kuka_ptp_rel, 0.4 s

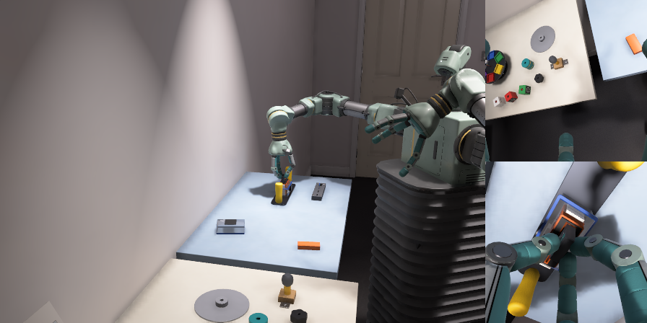R joints 102 66 -107 96 -114 104 -155, 456 -421 891, -7 5 -100, 87 -48 -9, 9, tips 0 -15 147, 9 7 145, -9 7 145. L joints 100 64 -45 140 -129 117 -72, 412 245 1177, 74 -23 -63, -31 -95 -2, 142, tips 0 82 147, 71 -41 147, -71 -41 147. Torso joints 303. Base. Camera 1034 1256 1483, -23 -93 -29, -97 24 -1

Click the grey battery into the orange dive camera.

R: PTP_REL {A1 -0.65, A2 -0.02, A3 0.04, A4 0.04, A5 0.03, A6 -0.73, A7 0.40}
R: GRIP(0.0)
